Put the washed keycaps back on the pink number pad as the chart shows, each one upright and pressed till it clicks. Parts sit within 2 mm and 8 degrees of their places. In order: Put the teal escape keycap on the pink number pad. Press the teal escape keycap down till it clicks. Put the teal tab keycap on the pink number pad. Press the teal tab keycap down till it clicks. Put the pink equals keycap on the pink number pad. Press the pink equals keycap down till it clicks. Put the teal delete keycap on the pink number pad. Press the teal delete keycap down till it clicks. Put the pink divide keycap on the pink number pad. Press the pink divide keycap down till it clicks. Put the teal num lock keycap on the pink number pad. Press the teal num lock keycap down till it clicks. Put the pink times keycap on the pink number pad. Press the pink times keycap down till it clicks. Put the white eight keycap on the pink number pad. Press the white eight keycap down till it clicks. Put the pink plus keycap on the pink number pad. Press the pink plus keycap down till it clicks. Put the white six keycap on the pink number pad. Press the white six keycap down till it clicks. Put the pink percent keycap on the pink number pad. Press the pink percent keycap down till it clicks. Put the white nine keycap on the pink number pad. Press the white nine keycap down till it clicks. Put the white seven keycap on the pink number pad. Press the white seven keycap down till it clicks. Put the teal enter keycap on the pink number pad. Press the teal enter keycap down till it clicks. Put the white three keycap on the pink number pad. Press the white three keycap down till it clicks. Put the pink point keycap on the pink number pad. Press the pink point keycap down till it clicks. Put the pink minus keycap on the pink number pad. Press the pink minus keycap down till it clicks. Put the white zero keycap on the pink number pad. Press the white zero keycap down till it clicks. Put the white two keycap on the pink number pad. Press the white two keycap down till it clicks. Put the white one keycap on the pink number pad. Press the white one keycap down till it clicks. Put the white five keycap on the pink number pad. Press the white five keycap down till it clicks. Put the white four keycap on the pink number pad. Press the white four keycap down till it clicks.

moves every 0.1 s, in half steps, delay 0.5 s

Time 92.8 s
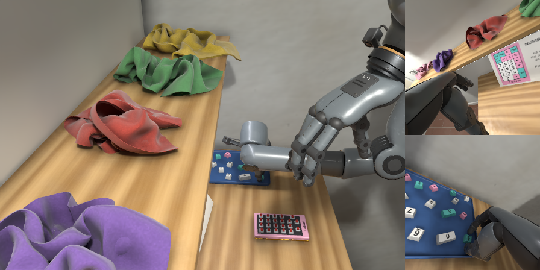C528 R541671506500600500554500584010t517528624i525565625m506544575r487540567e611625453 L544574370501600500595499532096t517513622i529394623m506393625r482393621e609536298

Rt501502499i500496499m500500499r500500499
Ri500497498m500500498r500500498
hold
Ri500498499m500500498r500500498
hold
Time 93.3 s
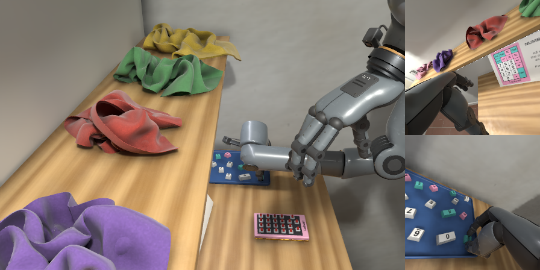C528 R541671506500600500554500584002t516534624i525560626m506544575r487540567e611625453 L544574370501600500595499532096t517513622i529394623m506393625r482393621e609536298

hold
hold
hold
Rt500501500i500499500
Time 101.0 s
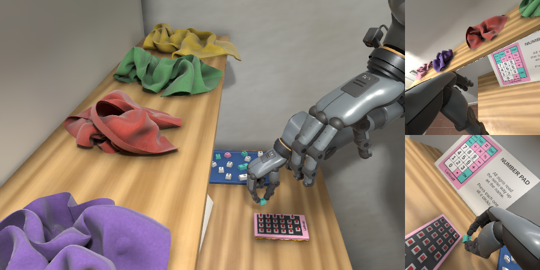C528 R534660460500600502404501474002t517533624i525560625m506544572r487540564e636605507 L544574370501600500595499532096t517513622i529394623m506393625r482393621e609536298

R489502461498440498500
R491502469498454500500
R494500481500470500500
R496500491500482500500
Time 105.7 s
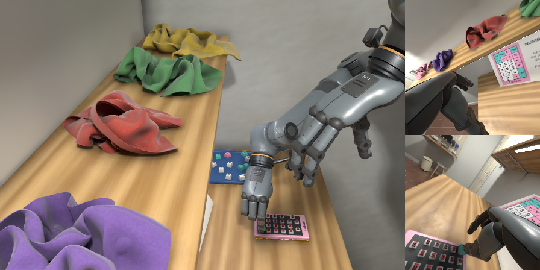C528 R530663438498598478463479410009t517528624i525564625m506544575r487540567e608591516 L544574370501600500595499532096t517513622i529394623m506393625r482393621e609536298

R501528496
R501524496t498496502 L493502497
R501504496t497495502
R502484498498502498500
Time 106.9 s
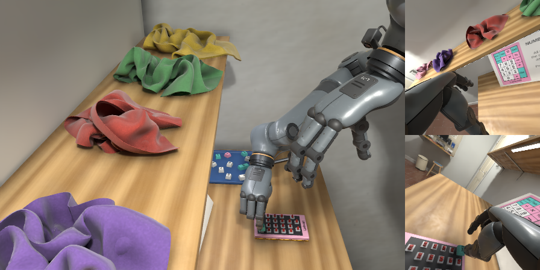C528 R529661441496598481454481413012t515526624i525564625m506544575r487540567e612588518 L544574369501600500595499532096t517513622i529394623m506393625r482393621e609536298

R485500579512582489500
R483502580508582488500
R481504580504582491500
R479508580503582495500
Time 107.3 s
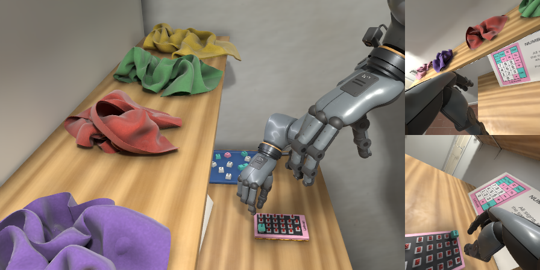C528 R528659455494599490418489444010t516528623i525564625m506544575r487540567e629599514 L544574370501600500595499532096t517513622i529394623m506393625r482393621e609536299

R478508577502580500500
R478510575502580502500e466534448
R473514572502580500500e450528450
R470516566502580500500e435522449
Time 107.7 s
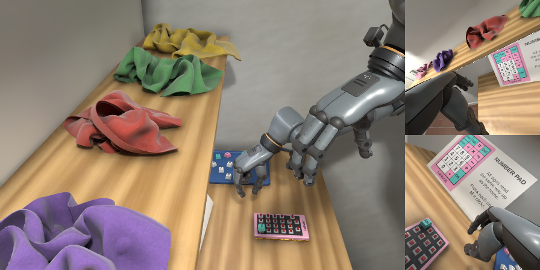C528 R525659472499600499400499500010t516528623i525564625m506544575r487540567e634611501 L544574370501600500595499532096t517513622i529394623m506393625r482393621e609536298

R471518554502570500500e433514455
R475520542502558500500
R483516526502540500500
R490510512502526500500
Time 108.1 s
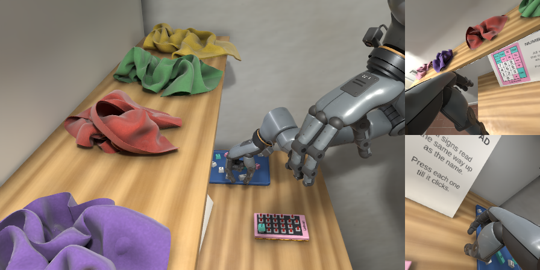C528 R520661489500600499417500556010t516528623i525564625m506544575r487540567e628619489 L544574370501600500595499532096t517513622i529394623m506393625r482393621e609536298

hold
R498502500
hold
R500500500
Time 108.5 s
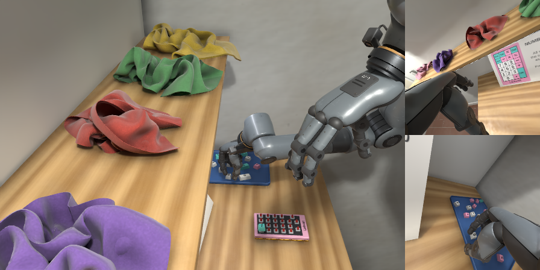C528 R514665500500600500453500588010t516528623i525564625m506544575r487540567e616621482 L544574370501600500595499532096t517513622i529394623m506393625r482393621e609536298

R500500500
R496510501
R492518500
R494524499
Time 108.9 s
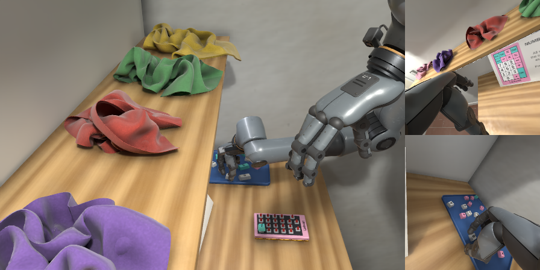C528 R513666501500600500460500592010t516528623i525564625m506544575r487540567e614621480 L544574370501600500595499532096t517513622i529394623m506393625r482393621e609536298

R498524498
R499516496
R498506492
R499500486
R498498482
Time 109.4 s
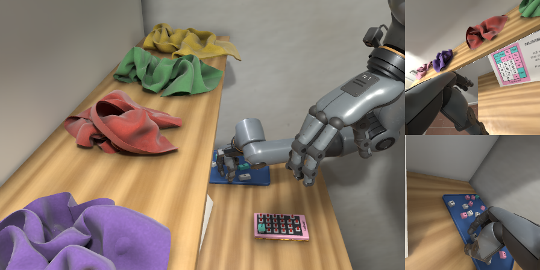C528 R512670501500600500460500592010t516528623i525564625m506544575r487540567e613621480 L544574370501600500595499532096t517513622i529394623m506393625r482393621e609536298

R498498480
R497500478
R499500476
R499500476
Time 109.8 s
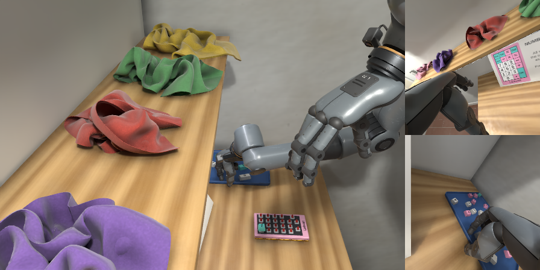C528 R512672500500600500460500592010t516528623i525565625m506544575r487540567e612621479 L544574370501600500595499532096t517513622i529394623m506393625r482393621e609536298

R497500478i500500501
R498500482
R499500486
R497500488
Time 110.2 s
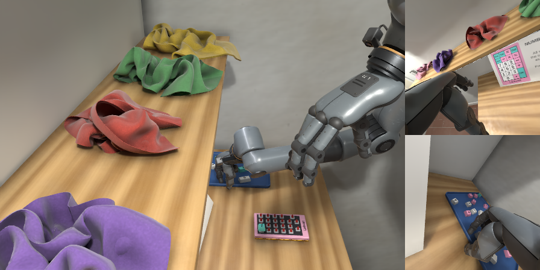C528 R511672496500600500460500592010t516528623i525565625m506544575r487540567e612622477 L544574370501600500595499532096t517513622i529394623m506393625r482393621e609536298

R499498494
R500492500i500499499
R501478504
R501466506
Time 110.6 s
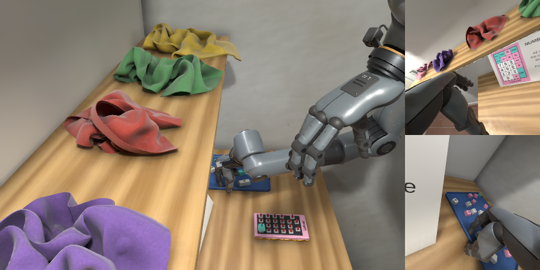C528 R511672491500600500460500592011t516528623i525565626m506544575r487540567e611622475 L544574370501600500595499532096t517513622i529394623m506393625r482393621e609536298

R503474503
hold
R500500500
hold
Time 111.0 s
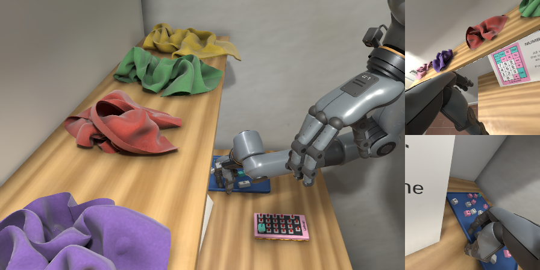C528 R511670490500600500460500592010t516528623i525564625m506544575r487540567e611622475 L544574370501600500595499532096t517513622i529394623m506393625r482393621e609536298

R500498502500502500500
R507488513500514500500e495498503
R515478530500528500500
R534472568500550500500
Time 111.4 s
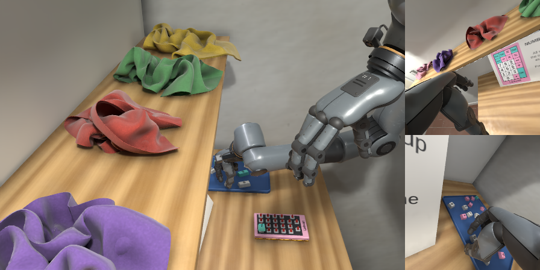C528 R511666491500600500460500591010t516528623i525564625m506544575r487540567e611622475 L544574370501600500595499532096t517513622i529394623m506393625r482393621e609536298

R552474607500572500500 L500500500
R563482627500582500500
R563488627500580500500
R550494597502562498500
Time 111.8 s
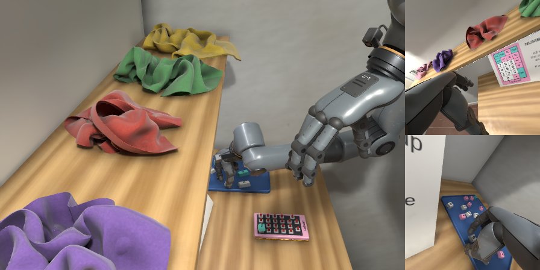C528 R512664494500600500469500595010t516528623i525564625m506544575r487540567e610622475 L544574370501600500595499532096t517513622i529394623m506393625r482393621e609536298

R532498561502540498500
R515498530502520500500
hold
hold
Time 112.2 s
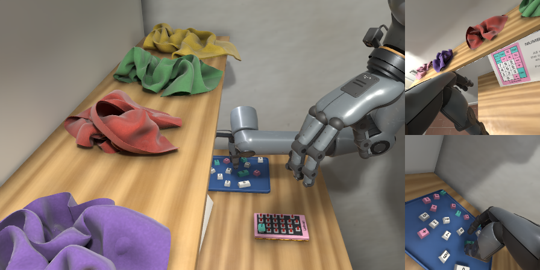C528 R523660516499600500518500598010t516528623i525564625m506544575r487540567e607621476 L544574370501600500595499532096t517513622i529394623m506393625r482393621e609536298

R500500500
hold
hold
hold
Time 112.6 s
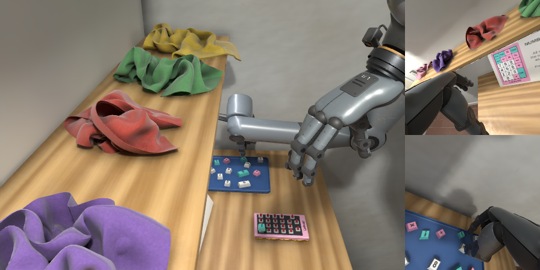C528 R529659527500600500543500590010t516528623i525564625m506544575r487540567e604620477 L544574370501600500595499532096t517513622i529394623m506393625r482393621e609536298

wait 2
R501502506500512500500e487494505
R501504512500528500500
R500510518500552500500
R500518520500572498500
R499522515500580498500
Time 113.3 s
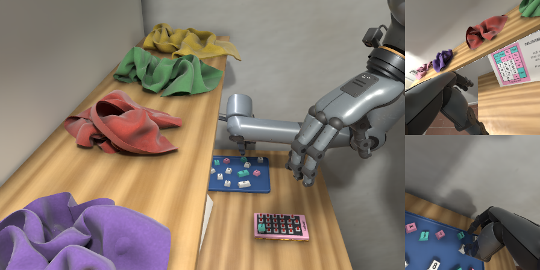C528 R529659527500600501542500591010t516528623i525564625m506544575r487540567e604619477 L544574370501600500595499532096t517513622i529394623m506393625r482393621e609536298

R500522508500578500500
R501516504500560500500
R500510502500538500500
R502504500500518500500
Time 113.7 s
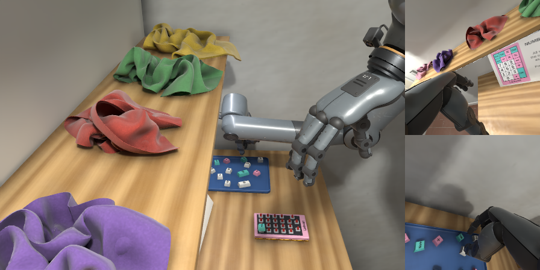C528 R529662531500600500572500570010t516528623i525564625m506544575r487540567e593615476 L544574370501600500595499532096t517513622i529394623m506393625r482393621e609536298

hold
R500500500
hold
hold
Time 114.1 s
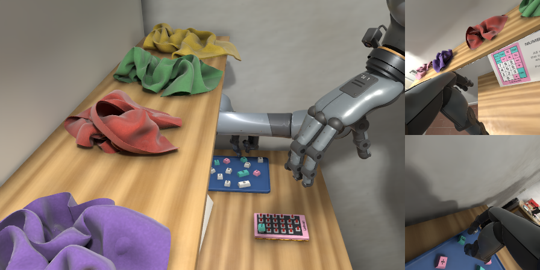C528 R529665532500600499594500533010t516528623i525564625m506544575r487540567e579605477 L544574370501600500595499532096t517513622i529394623m506393625r482393621e609536298

R499508504
R497518507
R497522505
R498520500
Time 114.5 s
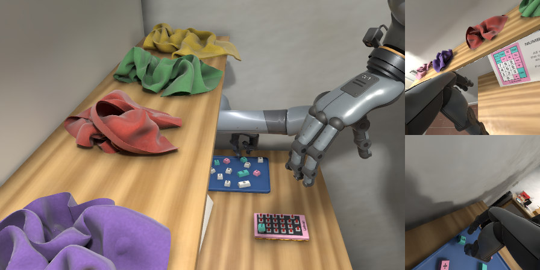C528 R529666532500600499596500529010t516528623i525564625m506544575r487540567e578604477 L544574370501600500595499532096t517513622i529394623m506393625r482393621e609536298

R495512495
R490504492
hold
R498500498
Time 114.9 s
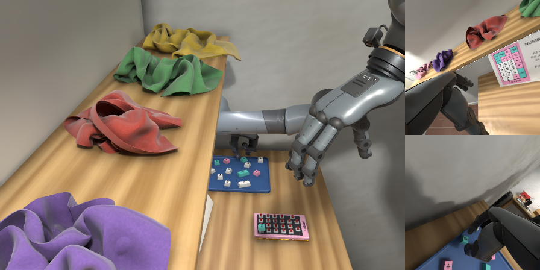C528 R528669533501600499596500529010t516528623i525564625m506544575r487540567e576603478 L544574370501600500595499532096t517513622i529394623m506393625r482393621e609536298

R505504503
R507506505
hold
R502500502
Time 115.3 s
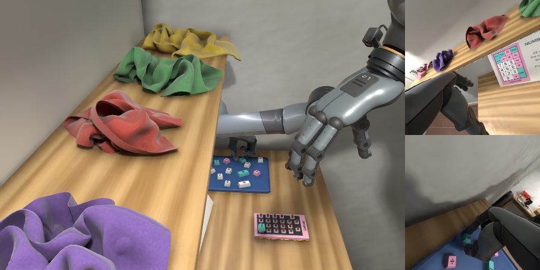C528 R527670532500600499596500529010t516528623i525564625m506544575r487540567e575601477 L544574370501600500595499532096t517513622i529394623m506393625r482393621e609536298

hold
hold
Rt501502500i500498500
Rt501504500i500496500
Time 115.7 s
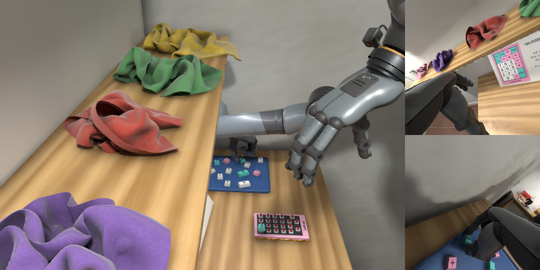C528 R528671533500600499596500529010t516528623i525564625m506544575r487540567e575601478 L544574370501600500595499532096t517513622i529394623m506393625r482393621e609536298

Rt500504500
Rt500504500i500496500
Rt500503500i500496500
Rt500504500i500495500
Rt500501499i500499499m500500499
Rm500500498r500500499
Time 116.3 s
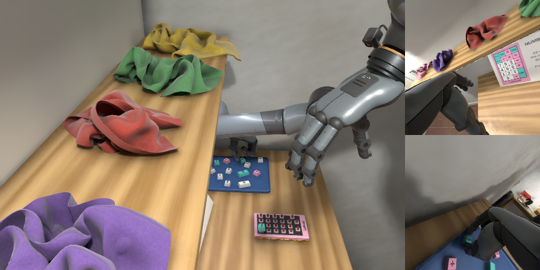C528 R528671533500600499596500529006t517530623i525562625m506544575r487540567e576602478 L544574370501600500595499532096t517513622i529394623m506393625r482393621e609536298

Rr500500498
Rt501501500i500499500
Ri500498500m500500499
Rr500500499
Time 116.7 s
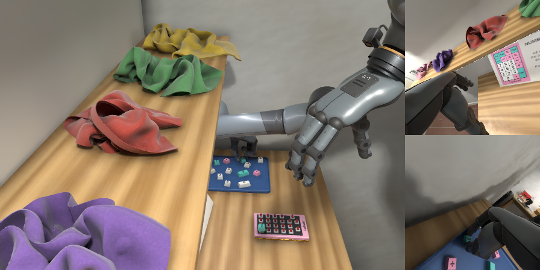C528 R528671533500600499596500529003t517532624i525559625m506544575r487540567e575602478 L544574370501600500595499532096t517513622i529394623m506393625r482393621e609536298

R500498500
R500488500t500502500
R500478500
R502480498500494500500
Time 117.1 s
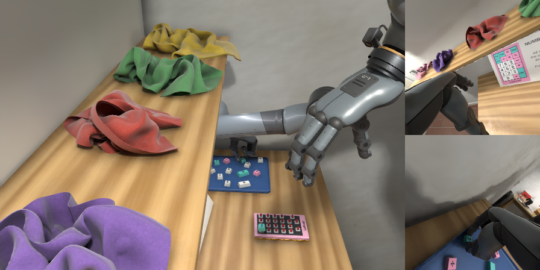C528 R528671533500600499596500529004t517532623i525560625m506544573r487540565e575602478 L544574370501600500595499532096t517513622i529394623m506393625r482393621e609536298

R501488494500484500500
R503490487500470500500
R501486477500456500500
R502486465500442500500
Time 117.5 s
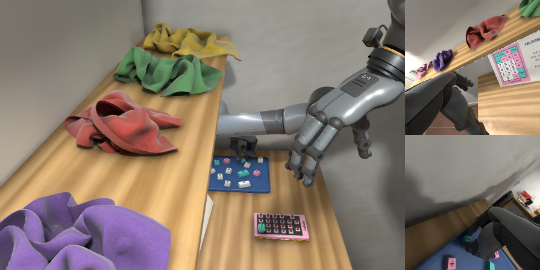C528 R528670533500600500596500529003t517532623i525559625m506544572r487540564e576602477 L544574370501600500595499532096t517513622i529394623m506393625r482393621e609536298

R503486456500430500500e584556490
R505488450500426500500e589548497
R504490446500426500500
R504492444500426500500
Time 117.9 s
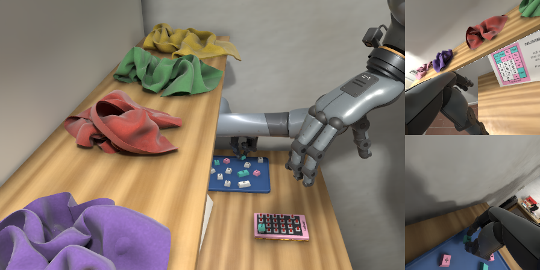C528 R528667531500600500590500544003t517532624i525559625m506544572r487540564e584610475 L544574370501600500595499532096t517513622i529394623m506393625r482393621e609536298

R504492442498426500500
R503492438498426500500
R502494436500426500500e576508520
R505496429500426500500e573502525
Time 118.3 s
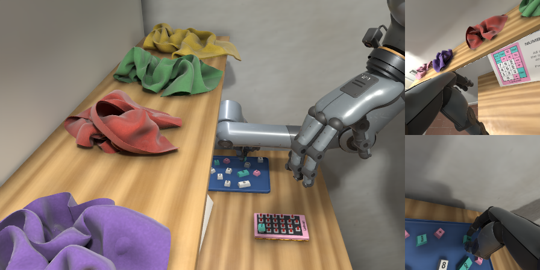C528 R529664521500600500556500583003t517532624i525559625m506544572r487540564e602620473 L544574370501600500595499532096t517513622i529394623m506393625r482393621e609536298

R504496425498426500500e569496524
R503496420498428500500e561492525
R503496413498428500500
R505498401498426500500
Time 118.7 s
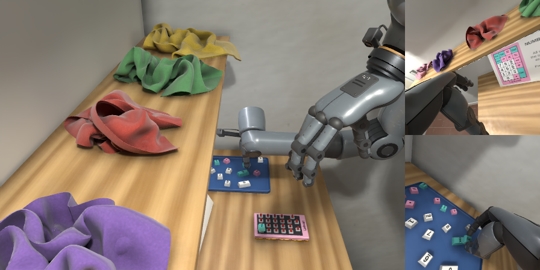C528 R529662508500600500503500600003t517532624i525559625m506544572r487540564e620624475 L544574370501600500595499532096t517513622i529394623m506393625r482393621e609536298

R504498389498428500500
R504500380498436500500e515490519
R504502378498446500500e501496512
R504506390498460500500e491502498
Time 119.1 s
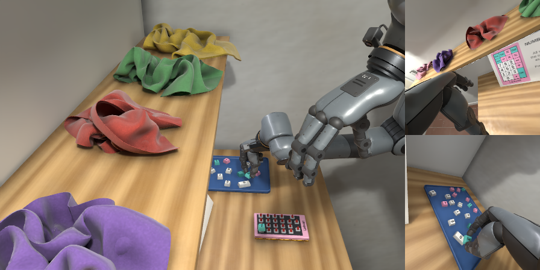C528 R530661488501600500444500583003t517532624i525559625m506544572r487540564e633622480 L544574370501600500595499532096t517513622i529394623m506393625r482393621e609536298

R502508409500476500500e487506487
R501506438500488500500e487506487
R500506463498494500500
R500504484
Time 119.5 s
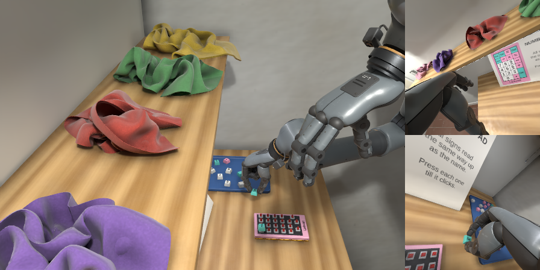C528 R532661466500600500414500551003t517532624i525559625m506544572r487540564e637621484 L544574370501600500595499532096t517513622i529394623m506393625r482393621e609536298

hold
hold
hold
R500508500
